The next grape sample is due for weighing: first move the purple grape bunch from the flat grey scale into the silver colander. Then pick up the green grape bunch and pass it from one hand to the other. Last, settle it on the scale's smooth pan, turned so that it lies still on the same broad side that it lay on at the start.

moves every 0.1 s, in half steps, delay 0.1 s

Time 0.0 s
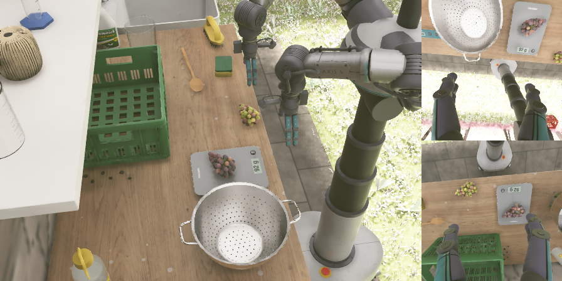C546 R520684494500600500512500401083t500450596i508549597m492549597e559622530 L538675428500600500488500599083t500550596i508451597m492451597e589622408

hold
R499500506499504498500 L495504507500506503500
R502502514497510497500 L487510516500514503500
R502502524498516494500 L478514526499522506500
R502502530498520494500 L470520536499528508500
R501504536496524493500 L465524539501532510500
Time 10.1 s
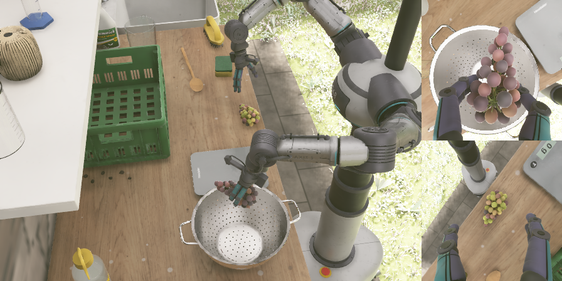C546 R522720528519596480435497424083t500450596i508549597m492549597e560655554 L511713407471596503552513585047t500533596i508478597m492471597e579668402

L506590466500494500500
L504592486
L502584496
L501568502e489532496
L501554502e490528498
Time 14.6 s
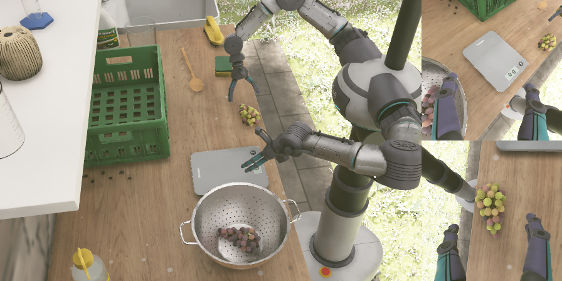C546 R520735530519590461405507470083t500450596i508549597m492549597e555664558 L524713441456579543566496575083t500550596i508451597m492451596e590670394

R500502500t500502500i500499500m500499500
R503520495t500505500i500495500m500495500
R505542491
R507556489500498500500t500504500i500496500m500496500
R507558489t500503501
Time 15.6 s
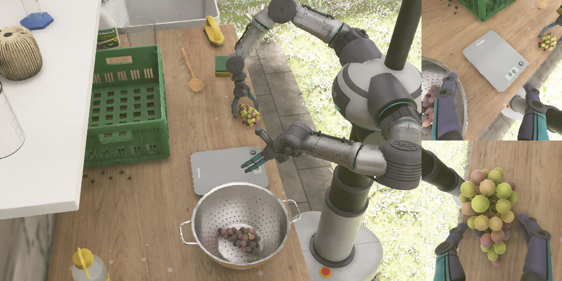C546 R522752528519590462405507469066t500461598i508539598m492539598e550673556 L524713440456579543566496575083t500550596i508451597m492451596e590670394

Rt500496499i500503499m500503499
Rt500500499i500501499m500501499
Rt500502499i500499499m500499499
Rt500505499i500497499m500497499
Ri500496500m500496500
Rt500503500i500495500m500495500
Ri500495500m500495500
Rt500501500i500495500m500495500
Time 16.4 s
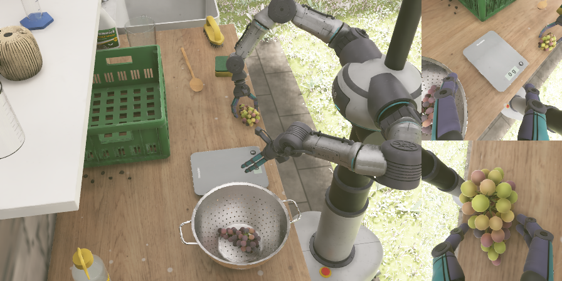C546 R522751528519590462405507469060t500464596i508536597m492536597e550673556 L524713440456579543566496575083t500550596i508451597m492451596e590670394

Rt500502500i500495500m500495500
Rt500502500i500495500m500495500
Rt500503500i500495500m500495500
Rt500503500i500495500m500495500
Rt500504500i500495500m500495500
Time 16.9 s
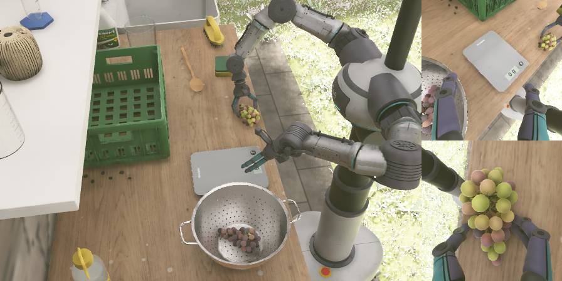C546 R522751528519590462405507469051t500467596i508529597m492529597e550673556 L524713440456579543566496575083t500550596i508451597m492451596e590670394

Rt500504500i500495500m500495500
Rt500504500i500495500m500495500
Rt500504500i500495500m500495500
Rt500499500i500500499m500495500
Ri500501500m500495500
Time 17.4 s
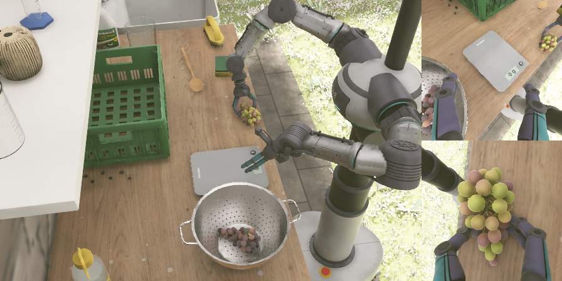C546 R522751528519590462405507469041t500471596i508525597m492522597e550673556 L524713440456579543566496575083t500550596i508451597m492451596e590670394

Rm500495500
Rm500495500
Rt500504500i500497500m500498500
Rt500510499i500494499m500496498
Rt500512499i500493499m500495498
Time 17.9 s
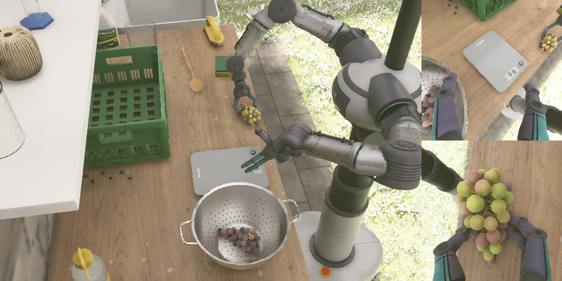C546 R522751528519590462405507469041t500469596i508525597m492518597e550673556 L524713440456579543566496575083t500550596i508451597m492451596e590670394

Ri500493499m500492498
Ri500492499m500491498
Rt500505500i500494500m500493499
hold
Ri500495499
R500496500 L501500502
R500478500 L503500516504504505500
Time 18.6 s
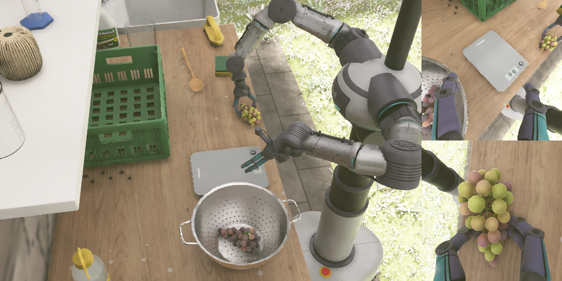C546 R522751528519590462405507469037t500472596i508523597m492518597e550673556 L524713441456579543566496575083t500550596i508451597m492451596e590670394

R500456497 L505498535508506506500
R499436490499498498500 L508496550512508508500e491506502
R496426480500494497500t500507499 L510496559516510510500e487508503
R493428457502490496500t500508499i500495499 L511496566520514512500
R490434435505486493500t500509499i500494499m500493498 L511496572522514513500
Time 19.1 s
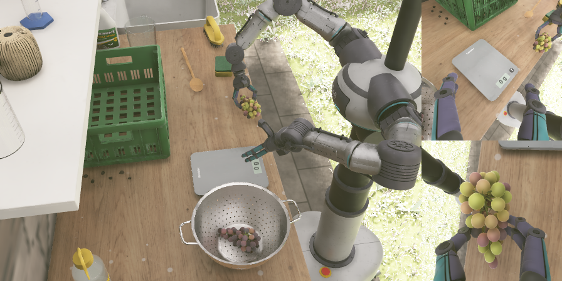C546 R521739525521590462406508467037t500472596i508523597m492518597e553665555 L525712451454572552570494571083t500550596i508451597m492451596e588671395

R487442422504484492500 L510498575522514513500
R486450418504484492500i500493499m500492498 L512498573519514513500
R487458422504484492500 L511496566517512512500
R488462432505486493500 L510496559516510510500
R491468445503488495500 L508496548512508508500
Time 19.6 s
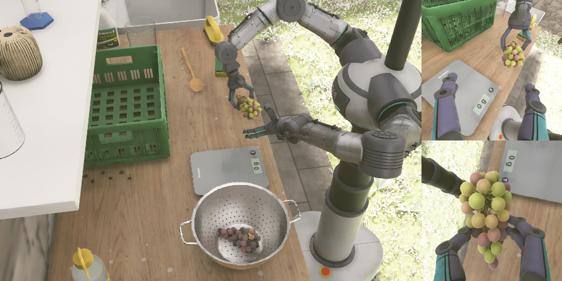C546 R518724506532590469412515455036t500472596i508523597m492518597e551663539 L528711470454556569580491560083t500550596i508451597m492451596e582668401

R495476460502490496500 L507498536509508505500
R498488478 L504498520505504503500
hold
R500498500
hold
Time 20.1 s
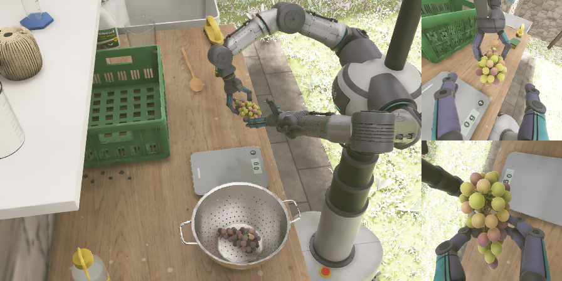C546 R517719497536589473416519449036t500472596i508523597m492518597e549665531 L529711478455548575583491555083t500550596i508451597m492451596e578661409

L501502502501500502500t500498500i500502500m500503500
L499510508507500505500t500495500i500505500m500506500e491478533
L496520514509498508500e478478549
L490528522510496509500i500501500m500501500e468492552
L485530528510496509500t500495501i500503501m500504501
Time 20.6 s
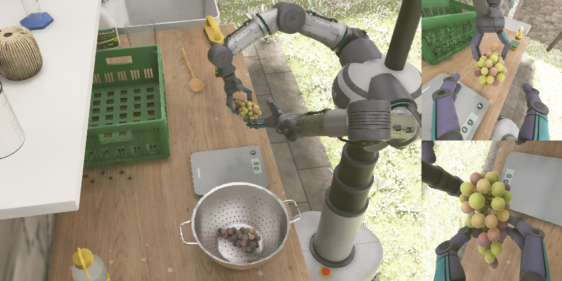C546 R517719497536589473416519449036t500472596i508522597m492518597e549665531 L529713480454544577583491555079t500546596i508455597m492456597e576658415

L480526535506498508500t500500499i500500499m500501500
L478522539t500499500i500501500m500503500
L480516535t500494501i500504501m500505501
L485512526t500501500i500500499m500499500
L493506514t500501500
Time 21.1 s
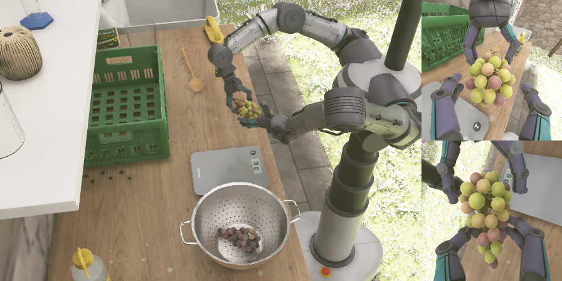C546 R517719497536589473416519449036t500472596i508522597m492518597e549666531 L524719489450538578582493556074t500543596i508457597m492459597e567661426

Li500498499
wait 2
Lt500496500i500505500m500503500
Lt500495500m500504500
Li500505500m500504500
Lt500497500i500505500m500504500
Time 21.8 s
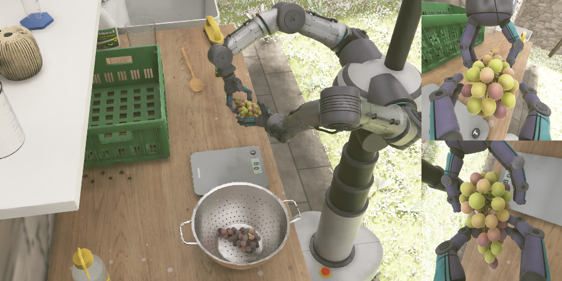C546 R517719497536589473416519449036t500472596i508522597m492518597e549666531 L523720490450538578582493556070t500541597i508460597m492459597e566662428

Li500505500m500504500
Lt500498500i500505500m500504500
Li500505500m500504500
Lt500497499i500505500m500504500
Li500505500m500504500
Lt500497500i500505500m500504500
Lt500497500i500505500m500505500
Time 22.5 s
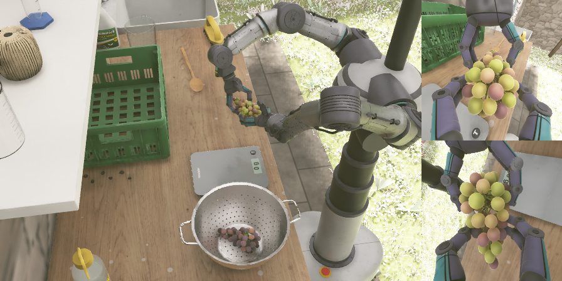C546 R517719497536589473416519449036t500472596i508522597m492518597e549666531 L523720490450538578582493556056t500535596i508469597m492467597e566662428

Lt500496500i500500501
Lt500496500m500499500
Lt500497500i500504500m500502500
Lt500493500i500509499m500507500
Lt500493500i500510499m500509500
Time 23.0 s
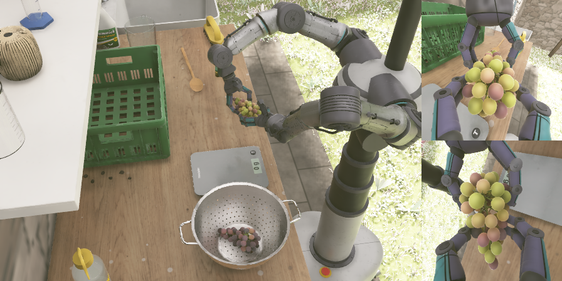C546 R517719497536589473416519449036t500472596i508522597m492517597e549666531 L523720490450538578582493556053t500533596i508469597m492468597e566662428

Lt500492500m500509499
Lt500491500
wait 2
Rt500504499i500497499m500497499 Lm500507500
Rt500499500i500501500m500500501
Rm500501500
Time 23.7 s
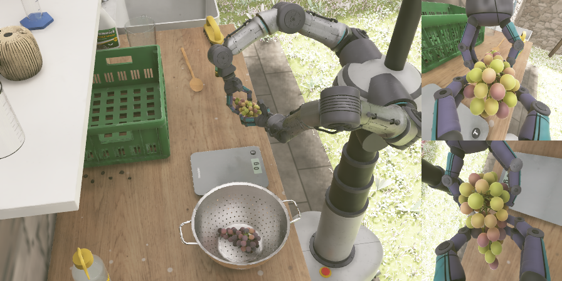C546 R517719497536589473416519449036t500472596i508522597m492517597e549666531 L523720490450538578582493556050t500533596i508471597m492470597e566662428

Ri500501500m500501500
Rt500499500i500501500m500501499
Rt500499500i500502500m500502500
Rt500495500i500505500m500505500
Rt500492500i500509500m500512500
Rt500490500i500512500m500516500
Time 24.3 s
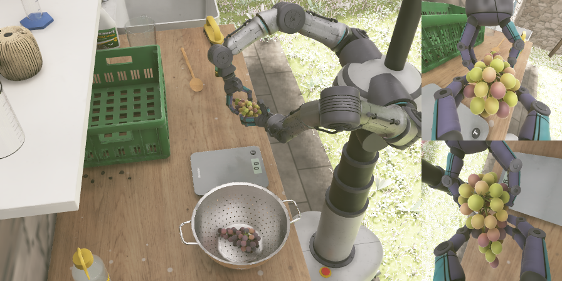C546 R517719497536589473416519449042t500469596i508525597m492520597e549666531 L523720490450538578582493556051t500533596i508471597m492470597e566662428

Rt500489500i500513500m500517500
hold
Rt500497500
hold
Rt500502500
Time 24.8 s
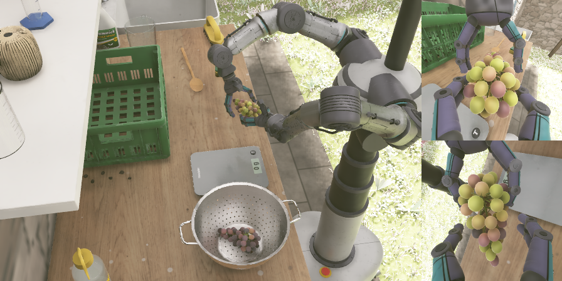C546 R517719497536589473416519449071t500457596i508540597m492539597e549666531 L523720490450538578582493556051t500533596i508471597m492470597e566662428

hold
Rt500501500
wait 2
R494482505
R485460513
R480444519
R478436524 L499500498
R482436531 L493506488500496500500
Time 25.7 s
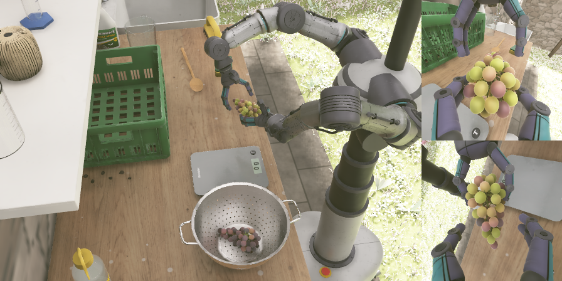C546 R514712499536589473416519449069t500459596i508540597m492540597e549666531 L523720490450538578582493556051t500533596i508471597m492470597e566662428

R488444536 L485514476498492501500
R496456532 L478520461496488501500
R499468527 L470526452496486501500
R500482516 L464530441494484502500
L459536432494482502500
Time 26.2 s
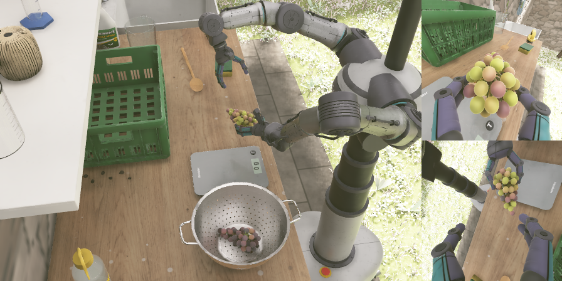C546 R511699508536589473416519449069t500459596i508540597m492540597e549666532 L518725483444539573578495563051t500533596i508471597m492470597e565664425

L458538431493480504500
L458536434491480502500
L463536443493482501500
L473536455496486501500
L485534473498492501500
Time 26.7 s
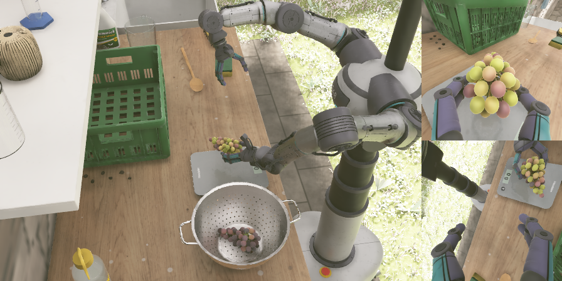C546 R511698508536589473416519449069t500459596i508540597m492540597e549666533 L507735465432542560566501575051t500533596i508471597m492470597e563672421

L494532490
L499520498e492512506
hold
hold
hold
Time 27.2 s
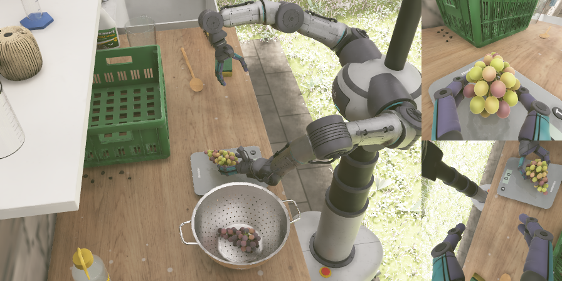C546 R511698508536589473416519449069t500459596i508540597m492540597e549666533 L504741461429542557563502577051t500533596i508471597m492470597e561677421

hold
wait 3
L503508500498500501500
L503518500497500500500
L501522502
L500520500498500501500
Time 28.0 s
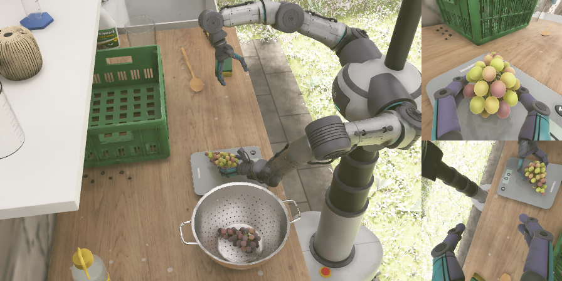C546 R511698508536589473416519449069t500459596i508540597m492540597e549666533 L505744461430543556563502577051t500533596i508471597m492470597e560678421

hold
L502502499
L503500500
hold
hold
L500500500499500498500
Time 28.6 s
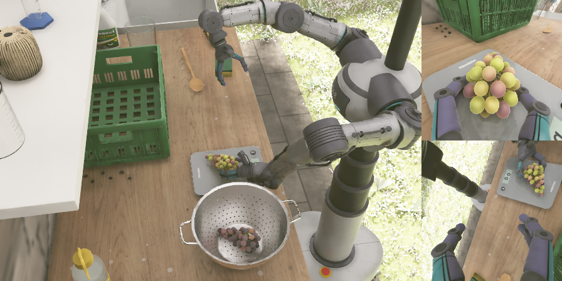C546 R511698508536589473416519449069t500459596i508540597m492540597e549666533 L505746461429543556563503577051t500533596i508471597m492470597e559680422

L500502500
hold
hold
hold
Lt500495500i500504500m500504500
Lt500501500i500500501m500500501
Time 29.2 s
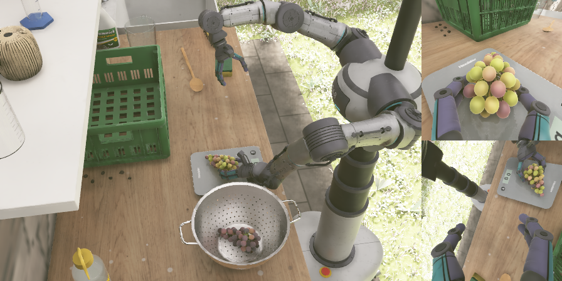C546 R511698508536589473416519449069t500459596i508540597m492540597e549666533 L505746461430544556563503577051t500533596i508471597m492470597e559680422

Li500499500m500499500
Lm500499500
Lt500501500i500499500
Li500499500m500499500
Lt500505500i500494500m500495500
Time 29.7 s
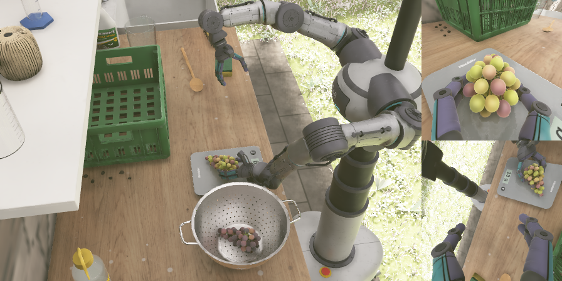C546 R511698508536589473416519449069t500459596i508540597m492540597e549666533 L505746461430544556563503577055t500535596i508469597m492468597e559680422

Lt500509500i500490500m500492500
Lt500510500i500488500m500489500
Lt500510500i500488500m500488500
Lt500507500i500490500m500489500
hold
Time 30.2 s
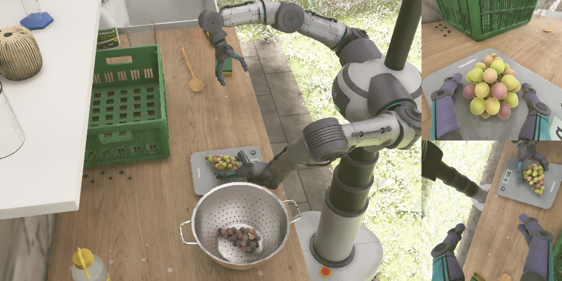C546 R511698508536589473416519449069t500459596i508540597m492540597e549666533 L505746461430544556563503577080t500547596i508455597m492455597e559680422

hold
hold
L506488495m500501500
L517468489
L527446480
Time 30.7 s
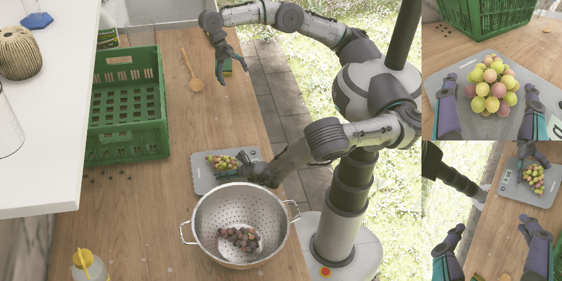C546 R511698508536589473416519449069t500459596i508540597m492540597e549666533 L506745461430544556563503577083t500550596i508451597m492451597e560679422

L536428475
L539420472
L539420472
L535430473e562446472
L530442480
